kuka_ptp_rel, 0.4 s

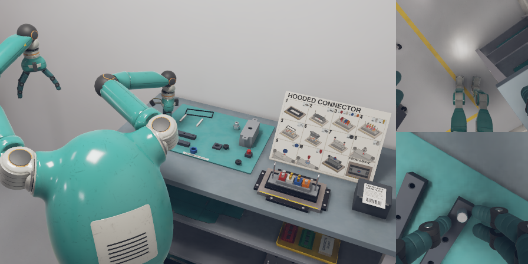R joints 127 4 118 108 81 79 117, 436 -416 45, 0 1 -100, 95 -32 0, 22, tips 0 -21 145, 12 19 146, -12 19 147. L joints 128 45 -73 64 -73 109 -39, 552 98 273, 0 0 -100, 0 -100 0, 126, tips 0 75 145, 12 -74 147, -12 -74 147. Torso joints 434. Base. Camera -999 208 1031, 73 -40 -55, -46 -89 4

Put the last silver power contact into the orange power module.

R: PTP_REL {A1 -0.06, A2 0.01, A3 0.03, A4 0.01, A5 0.06, A6 -0.03, A7 -0.04}
R: GRIP(13.1)
R: SET_thumb({thumb_x 0.0, thumb_y 5.5, thumb_z -0.1})
R: SET_index({index_x 0.0, index_y -4.1, index_z 0.1})
R: SET_middle({middle_x 0.0, middle_y -5.1, middle_z 0.1})
